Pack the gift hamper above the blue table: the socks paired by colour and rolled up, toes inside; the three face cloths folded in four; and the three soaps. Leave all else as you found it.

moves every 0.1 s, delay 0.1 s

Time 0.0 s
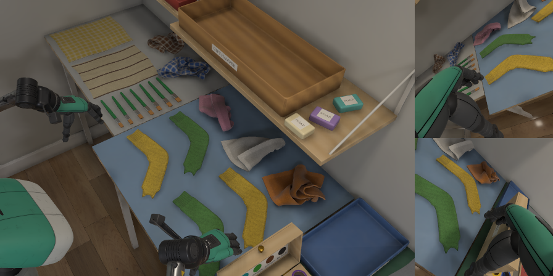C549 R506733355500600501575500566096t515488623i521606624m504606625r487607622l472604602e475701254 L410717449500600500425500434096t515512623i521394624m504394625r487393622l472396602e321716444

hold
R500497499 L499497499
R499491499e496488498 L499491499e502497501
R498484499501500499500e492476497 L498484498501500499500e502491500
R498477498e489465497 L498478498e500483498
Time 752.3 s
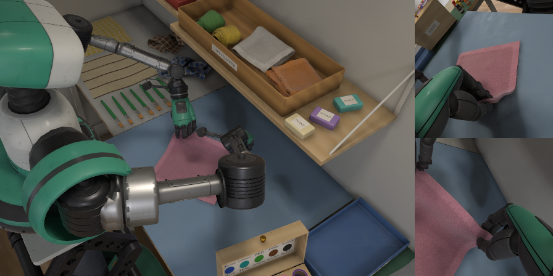C549 R526753454501600502529498596000t516543622i520557625m504556624r487553621l473555609e520660358 L480754477502600505483496598000t515463626i523450626m503449627r488453622l473451609e403669500

R494493490503500499500e504502482 L494493489503512500500
R494493489503500499500e503502481 L494493488504511500500
R493495487503500499500e503503481 L494495488504511499500
R493493487503501499500 L494494488504511499500
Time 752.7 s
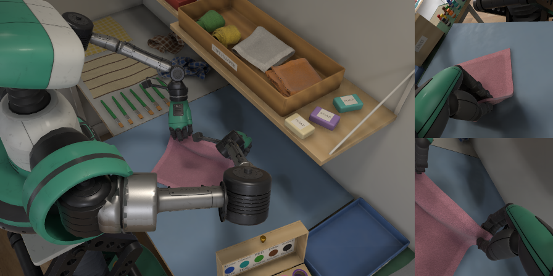C549 R524751450502600506529494595000t516543622i520557625m504556624r487553621l473555609e521660352 L478751473503600509498491600000t515463625i523450626m503449627r488453622l473451609e404668500

R493495487503501499500 L493496487504511500500
R493495487503501499500 L493495486504511500500
R493498486502500499500 L493497486504512500500
R492500485502500499500 L493499486505512500500e507494499
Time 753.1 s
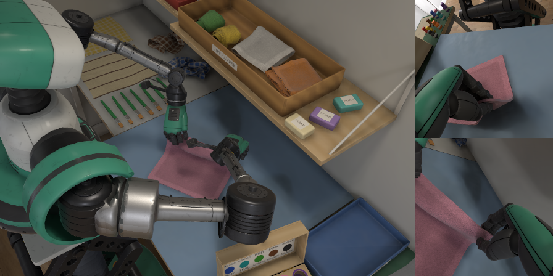C549 R521749444504599510530489595000t516543622i520557625m504556624r487553621l473555609e522663341 L475749467506599515517484597000t515463625i523450626m503449627r488453622l473451609e405666500

R492501484503500499500 L493501485505511500500m502509496
R492504483503501499500 L493503483505511500500
R492507483503501499500 L492506483505511501500
R491508482503501499500 L492507483505511501500
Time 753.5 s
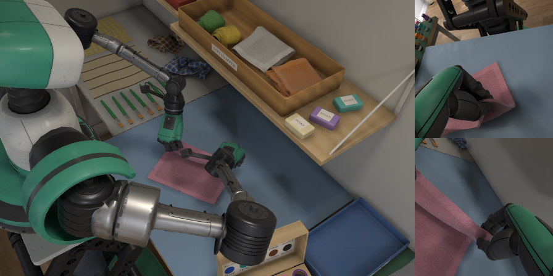C549 R518750438506599514531485594000t516543622i520558625m504556624r487553621l473555609e521665335 L472750461509597521530478593000t515463626i523450626m504449627r488453622l473451609e408665500

R492509483503501498500 L492508483505511500500
R492509484503500498500 L492509484505510500500
R492509485503500499500 L493509485504509500500
R493509485 L493509486503507501500
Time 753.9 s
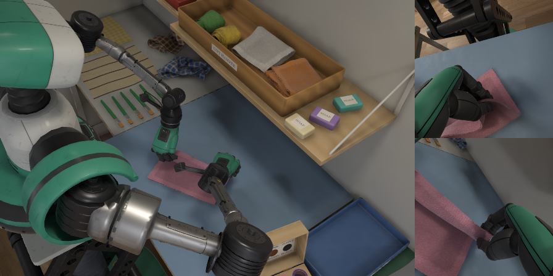C549 R515754431509598518531480593000t516543622i520558625m504556624r487553621l473555609e518671326 L469754455512596526544471585000t515463625i523450626m504449627r488453622l473451609e412666498

R494509487502500500500 L493508487503506501500
R494510488 L493509488503505501500
R494511488501500499500 L494510488502505501500
R494510489501500499500 L495511489502505501500e510503495
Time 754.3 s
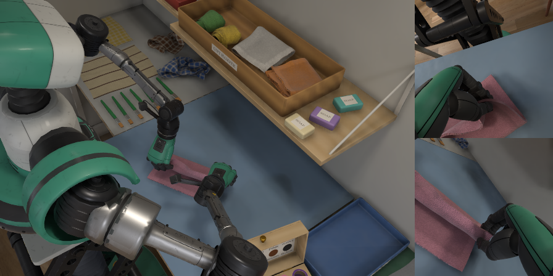C549 R512758425509598520531478592000t516543622i520558625m504556624r487553621l473555609e516674320 L467758449513595529552468580000t515463625i523450626m504449627r488453622l473451609e415668496

R495510490 L495511490502505500500
R496509491501500500500 L496509492502504500500
R497507494 L497506494
R499504497501500500500 L499503497501501500500
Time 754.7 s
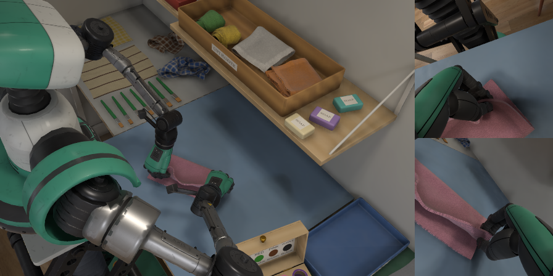C549 R510762421510597522531476592000t516543622i520558625m504556624r487553621l473555609e513678316 L465763445514594531557467575000t515463625i523450626m504449627r488453622l473451609e419670494

hold
L500500500
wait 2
R499500500 L499500500
R499500499 L498500499
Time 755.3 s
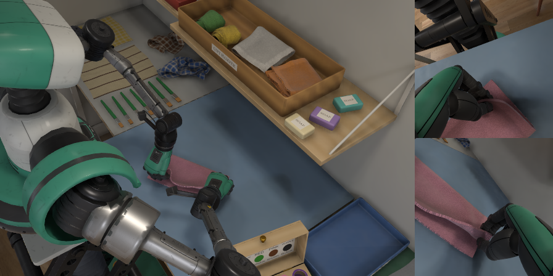C549 R510763421510597522531476592000t516543622i520558625m504556624r487553621l473555609e512678316 L465763445514594532557466575000t515463625i523450626m504449627r488453622l473451609e420670493

R499501499 L497501499
R499502498 L496502499499500500500
R499502498500501499500
Rt501508497i500493498m500498500e501498502 L497500499
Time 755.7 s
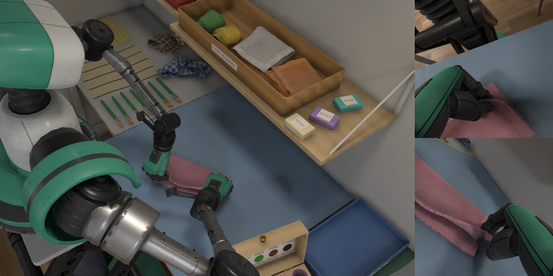C549 R510763420510597522531476592000t516543622i520558625m504556624r487553621l473555609e512678315 L464764445514594531557467575000t515463625i523450626m504449627r488453622l473451609e419671494

R499500499t501506498i500494498m500499500 L498500499500501500500t501482494i497508497m500506496r500498500l499498500
Rt500505499 Lt500492497i498500499m500500497r500493500l499495500
Rt500503499i500495499r500499500 L499500499t500499499i499492501m500495498r500492500l499492500
Rt500502500i500496499 Lt501500499i500490501m500495499r500492500l500491500
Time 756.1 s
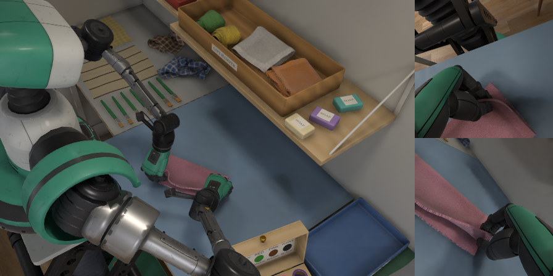C549 R509764420511597522531476592000t516543623i521558625m504556624r487553621l473555609e512678316 L463764444515594531558467574000t514463625i521449626m504447626r488449622l472448609e419670494

Rt499500500i500497499 Lt501500499i500488501m500495500
Rt500499500m500500501l499499500 Li500490500m500498500
Li500497499
Rt500499500i500499499l500499500 L500500500t500501500i500502498m500499500r500498500l500499500
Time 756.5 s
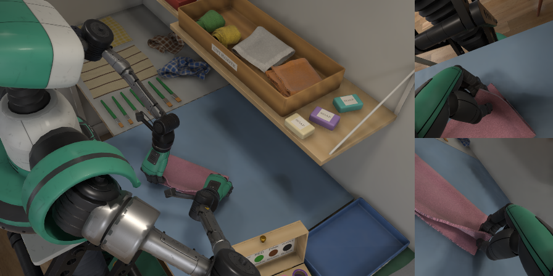C549 R509764420511597522531476592001t515541623i521557625m504556625r487552621l472554609e512678316 L463764444515594531558467574008t515464624i521438627m504442625r488443622l472440609e419670494

Rt500499501i500499500m500501500r500501500l500501500 Lt500502500i500502499m500498500r500497500l500498500
Rt500496501i500501501m500502500r500505500l500505500 Li500501499
Rt500495501i500502501m500503500r500507500l500507500
Rt500495500i500502500l500506500
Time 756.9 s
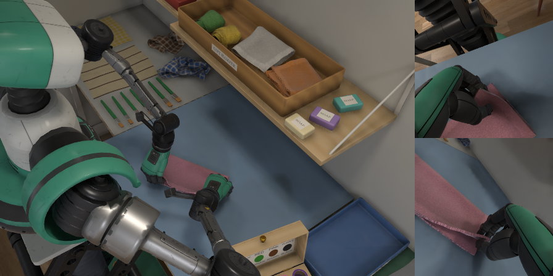C549 R509764420511597522531476592005t515538624i521557626m504558625r487555621l472557609e512678316 L463764444515594531558467574010t515465624i521441625m504441625r488440622l472438609e419671494

Rt500497500
Ri500501500m500501500r500502500l500502500 Lt500503500i500498500m500498500r500498500l500498500
R500500499t500497500i500503500m500503500r500503500l500503500 L499500500
R499500499t500498500m500502500 L499500499i500498500m500498500r500498500l500498500
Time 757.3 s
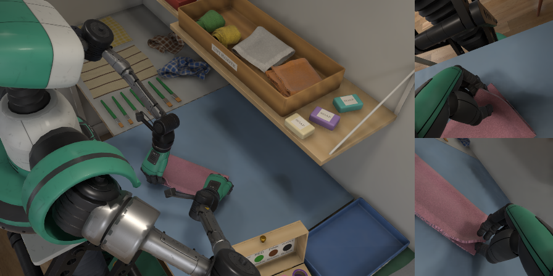C549 R509764420511597522531476592012t515534624i521560625m504560625r487561621l473562609e512678316 L463764444515594531558467574013t515467624i521439625m504439625r488438622l472437609e419671494

R499499498t500496500i500504500m500504500r500504500l500504500 L498499499t500503500i500497500m500497500r500497500l500497500
R499498498t500498500i500502500m500502500r500502500l500502500 L498498498
R499498497t500496500i500504500m500504500r500504500l500504500 L497498498499500501500t500504500i500496500m500496500r500497500l500496500
R499497496t500498500i500502500m500502500r500502500l500502500 L497497497t500502500i500498500m500498500l500498500
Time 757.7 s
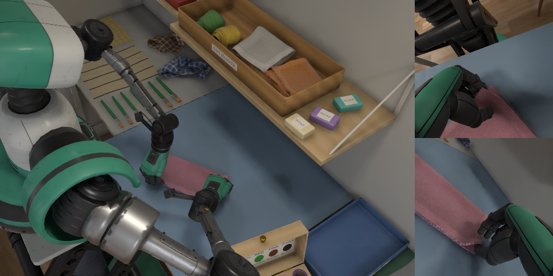C549 R509763419511597522531476592019t515530624i521564625m504564625r487564621l473566609e512678315 L462763443514594530558467575020t515471624i521436625m504436625r488435622l472433609e418670494

R499496496t500496500i500504500m500504500r500504500l500504500 L496496497t500504500i500496500m500496500r500496500l500496500
R499496496t500498500i500502500m500502500r500502500l500502500 L497495497t500502500i500498500m500498500r500497500l500498500
R499496496499500501500t500495500i500504500m500504500r500504500l500504500 L497495497499499500500t500504500i500496500m500496500r500496500l500496500
R499495495t500498500i500502500m500502500r500502500l500502500 L497495496t500502500i500498500m500498500r500498500l500498500
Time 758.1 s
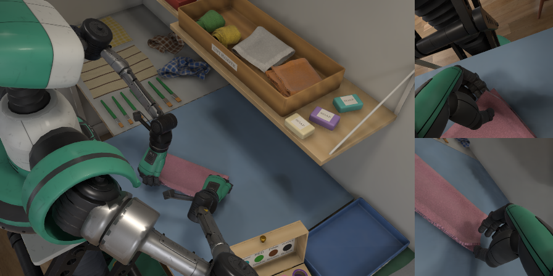C549 R509762417510597522532476592027t515526624i521567625m504568625r487568621l473570609e512676313 L461761442514595529558468575027t515474624i521432625m504432625r488431622l472430609e418670494

R499493496499501500500t500496500i500504500m500504500r500504500l500504500 L496494496498499501500t500504500i500496500m500496500r500497500l500496500
R498492496499501501500t500498500i500502500m500502500r500502500l500502500 L497492496497498501500i500498500m500498500l500498500
R498491496498501501500t500496500i500504500m500504500r501504500l500504500 L497491496497498501500t500504500i500496500m500496500r500496500l500496500
R498490496498501501500t500498500i500502500m500502500r501502500l500502500 L497490496497497501500i500498500m500498500r500498500l500498500
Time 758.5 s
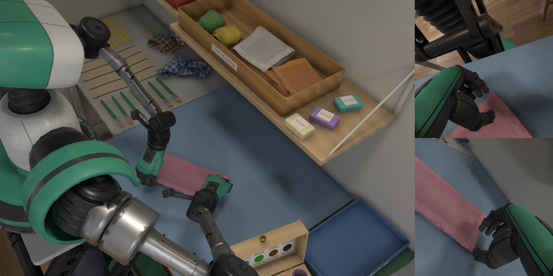C549 R508759415509598520533478592034t515523624i521571625m504572625r487572621l473574609e512674311 L459758440512596526556472578035t515478624i521428625m504428625r488428622l472426609e416669495

R499488496499501501500t500496500i500504500m500504500r500504500l500504500 L497488496497497501500t500504500i500496500m500496500r500496500l500496500
R499487496499501501500t500498500i500502500m500502500r500501500l500502500 L497487496497498500500t500502500i500498500m500498500r500498500l500498500
R499489496498501501500t500496500i500503500m500503500r500503500l500503500 L498489496497498500500t501503500i500497500m500497500r500497500l500497500
R498492497 L498492497
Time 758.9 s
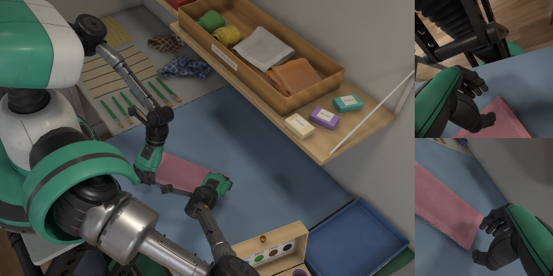C549 R508754414509598518535481592041t514519624i521575625m504575626r488575621l473578609e513671309 L458754438511597522554475581042t515481624i521425625m504425626r488424622l472422609e413668497

R499496498 L499496499499499501500
hold
hold
hold
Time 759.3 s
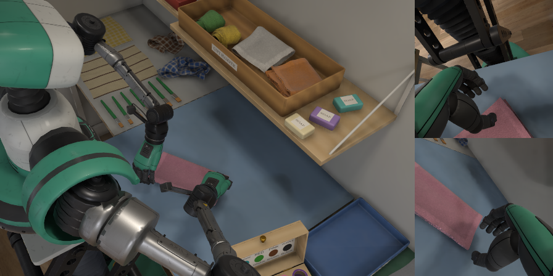C549 R507753413508598517535481592044t514517624i521576625m504576626r488577621l473579609e513670309 L458753438510597522553477581044t515483624i521423625m504423626r488423622l472421609e413668497

R501493501499502501500 L500499500499498500500t500501500i500499500m500499500r500499500l500499500
R502486502499504501500 L501498500498496499500t500503500i500497500m500498500r500497500l500497500
R504479502498505501500 L503497500498493499500
R505474503497506502500 L504497500497490499500m500498500
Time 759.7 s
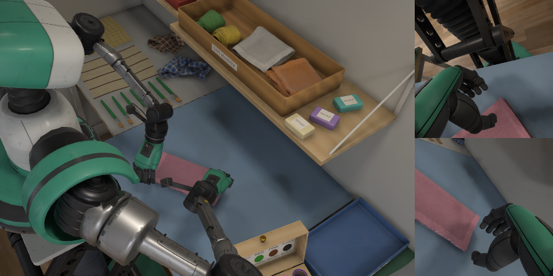C549 R508749414508598516538483591044t514517624i521576625m504576626r488577621l473579609e513669309 L458752438510597520550478584048t515484624i521422625m504422626r488421622l472419609e412668498

R505471504497507502500 L504497500497489499500t500503500i500498500m500497500r500498500l500498500
R504470504497508502500e506487504 L504498501496490499500r500498500e493498503
R503470503497508502500e506486505 L505498501496489499500t500504500i500497500m500497499r500496500l501497500
R503470503497508502500i500501500 L506499501497488499500t500502500m500498500r500498500
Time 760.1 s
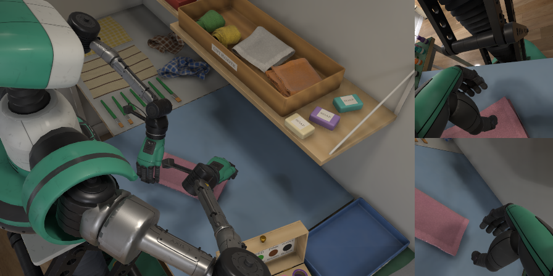C549 R510735415506599510550488586044t514517624i521576625m504576626r488577621l473579609e515662310 L460751438508598516534482592054t515488624i521419625m504419625r487418622l472416609e408667499

R503469504498507501500 L507499500497487500500t500504500i500496500m500496500r500496500l500497500
R502469504499507501500t501499500m500501500r500501500l500501500 L508500500496487500500t500502500i500498500m500498500r500498500
R502468505499508501500 L508500501496486499500t500504500i500496500m500496500r500496500l500499500
R502468505499508501500i500501500 L509500501497485499500t500502500i500498500m501498500r500498500l500498500
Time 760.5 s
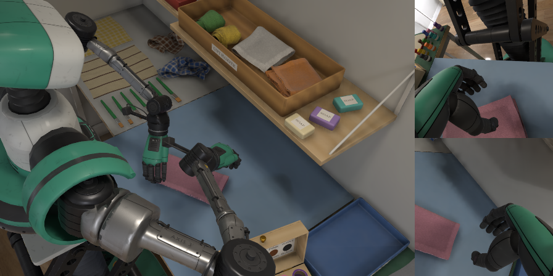C549 R511722417505600507559491580046t515517624i521577625m504577626r488578621l473579609e517659312 L463751438505599513515487598061t515491624i522415625m503415625r487414622l472413609e405668500

R501468505499507500500 L510499501497485499500t500504500i499496500m501496500r500496500l500496499
R501468504499508500500t500499500m500501500r500501500l500501500e505488511 L510499501497486500500t500502500i499498500m500498500r500498500l500498499
R500469504499508500500e506486511 L509500501497486500500t500505500i500495500m500496500r500496500l500497499
R501469504499507501500t500499500i500501500r500501500 L510500501497486499500t500502500i500498500m500498500r500498500l500496499
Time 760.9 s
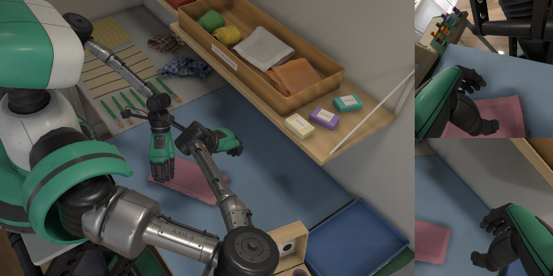C549 R512708418506600506568492573047t515516624i521578625m504578626r488578621l473580609e519654316 L467751439503600509494491599069t515495624i521411625m504411625r487411622l473412609e403669500

R501470503500507500500 L510500501497486499500t500505500i500496500m500496500r500496500l500493498
R502469502500506499500t500499500m500501500r500501500l499501500 L510499501497486499500t500502500i500498500m500498500r500498500l500497499
R502471501500505499500 L510500500497485500500t500505500i500496500m500496500r500496500l500496499
R502471500501504498500t500498500i500501500m500501500r500501500l500502500 L510501500498485500500t500502500i500498500m500498500r500498500l500498499e499499501
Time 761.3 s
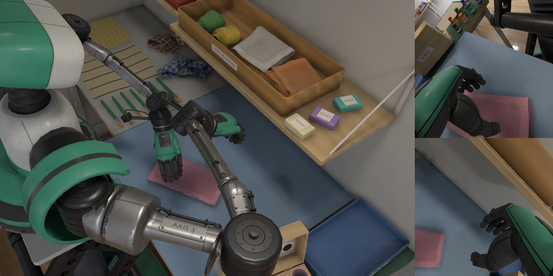C549 R512697419506600505574492567048t515515624i521578625m504579626r488579621l473581609e520650318 L471751439503600506476495597076t515498624i521408625m504408625r487408622l473407608e401670500

R503471499502504498500l500501500 L510502500498485500500t500504500i500496500m500496500r500496500l500496498e501498500
R503471499502504498500i500501500m500501500r500501500l500501500 L510502500498486500500t500502500i500498500l499497499
R503471499501504498500 L510502500499486500500t500504500i500496500m500496500r500496500l499495498
R503473498501504498500t500499500i500501500m500501500r500502500l500501500 L510503500499485500500t500502500i500498500
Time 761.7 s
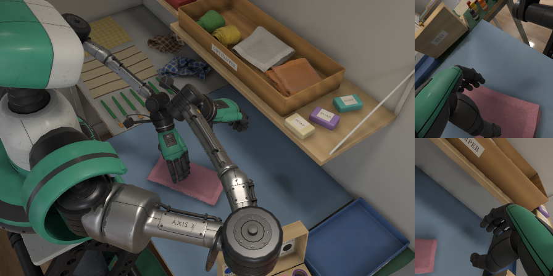C549 R513685419509599507577488562051t515514624i521579625m504580626r488580621l472582609e520646319 L475752439501600503455497589084t515503624i521404625m504404625r487403622l473404607e401670500

R504473498502504498500 L510503500498485500500t500504500i500496500m500496500r500496500l500496498
R505473498502504498500t500499500i500502500m500501500l500501500e499487500 L509503500498486500500t500502500i500498500r500498500
R505473497501504498500 L508503500498486500500t500503500i500497500m500496500r500496500l500497498
R506473497501503497500t500498500m500502500r500501500l500501500 L508504500498486500500
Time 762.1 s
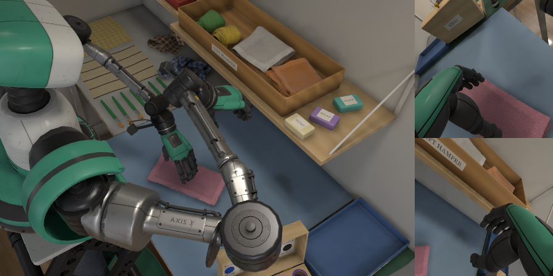C549 R516672418513599509581484557053t515513624i521581625m504581626r488582621l472584609e520640320 L480753439500600501435499576093t515507624i521399625m504399625r487399622l473400605e401671499

R508473497501502497500l500501500 L508506500499486500500t500502500i500498500m500498500l499497498
R511470496502501497500i500501500r500502500l500501500 L509504500500487499500t501502500i500498500m500498500r500498500l499496498
R515469494502500497500l500501500 L508505499500488500500
R518469492502500497500t500499500i500502500m500502500l500501500 L507507499500489500500t500502499i500498499m500498500r500498500l499496498
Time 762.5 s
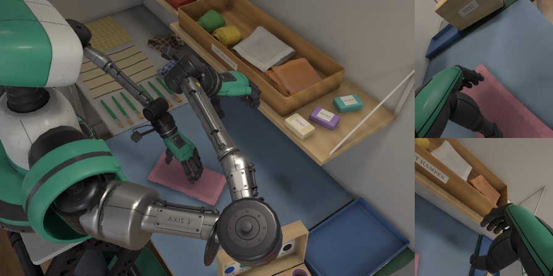C549 R519661417517598511581480555056t515511624i521582625m504582626r488583621l472585609e519637319 L483756439500600500423500564096t515509624i521397625m504397625r487396622l472399604e401673498

R520470491502500497500l500501500 L506508499500488500500
R521473491502500497500t500498500i500502500r500501500l500501500 L506508500500488500500t500501500
R521479492502500497500l500501500 L505507500500488499500t500502500i500499500m500498500r500499500l500499499
R520486493502500498500 L503506500501489499500t500501500
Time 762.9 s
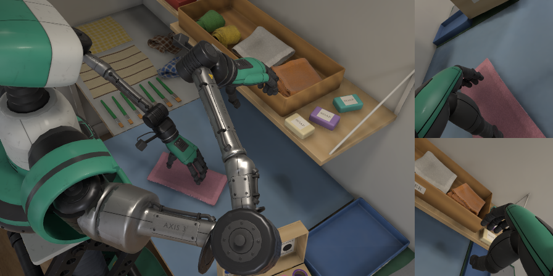C549 R528649413521597514580475554059t515510624i522584625m503584626r488584621l472586609e517636314 L486759439500600499413500550096t515512623i521395624m504395625r487394622l472396603e401678496

R519492493 L501506499501493500500
R519496494500500500500m501501500r500501500 L500506499e502504500
R519498494499500501500e497500495 L500506500500500500500
R518498495499500502500t500499500m500501500l500501500e497498495 L500505500
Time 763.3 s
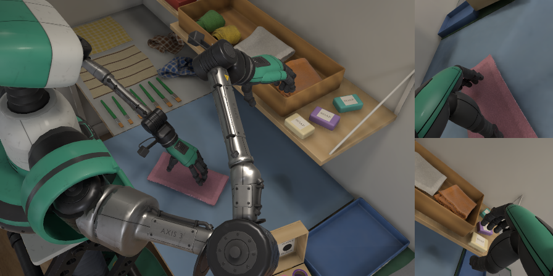C549 R537647410521597514580474554060t515509624i522584625m504584625r487585621l472587609e516637310 L486762439500600500409500542096t515512623i521394624m504394625r487393622l472399604e400683495

R518496495499500502500 L500504501
R517498496 L499505500
R517499495499500501500 L500505500
R517499496498500502500i499501500r500501500 L500504500
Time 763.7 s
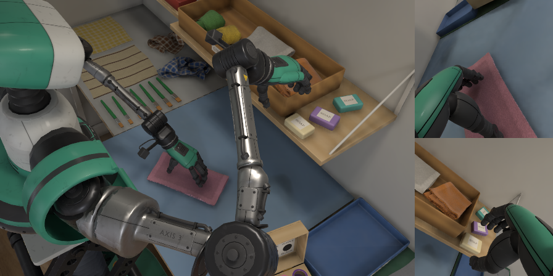C549 R545646409519597513580477555061t515509624i522584625m504585625r487585621l472588609e515637309 L486764439500600500409500542096t515512623i521394624m504394625r487393622l472399604e400683495

R514499497 L500503500
R510500498i500501500 L500502500
R505500499500501500500 L500501500
hold
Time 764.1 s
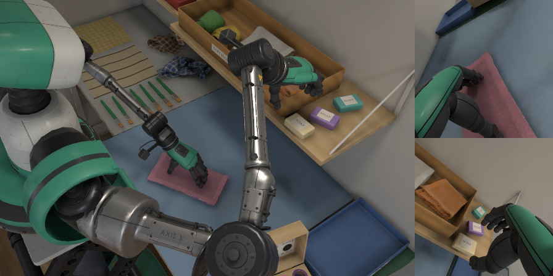C549 R549646408517598512581479555062t515509624i521585625m504585625r487586621l472588609e515637309 L486765439500600500409500542096t515512623i521394624m504394625r487393622l472399604e400684494

hold
hold
L500501500
L500502500
L500502500
